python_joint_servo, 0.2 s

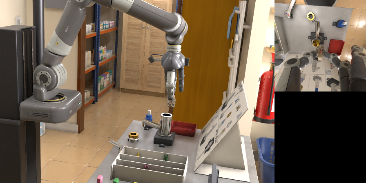R joints 5 17 3 93 -24 80 -110, 601 -25 213, 3 0 -100, 8 100 0, 21, tips 0 -24 175, 30 106 172, 0 20 178, -30 96 176. Torso joints 724. Camera 648 -1448 604, -13 95 -27, 99 15 6
arm.servo_j([0.081, 0.295, 0.045, 1.631, -0.413, 1.397, -1.919])
arm.gripper.move(0.021)
arm.move_thumb(0.000, -0.024, 0.175)
arm.move_index(0.030, 0.106, 0.172)
arm.move_middle(0.000, 0.020, 0.178)
arm.move_ring(-0.030, 0.096, 0.176)
torso.move(0.724)

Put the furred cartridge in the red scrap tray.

arm.servo_j([0.014, 0.320, 0.067, 1.594, -0.419, 1.345, -1.804])
arm.gripper.move(0.006)
arm.move_thumb(0.000, -0.016, 0.173)
arm.move_middle(0.000, 0.008, 0.174)
arm.move_ring(-0.030, 0.094, 0.176)
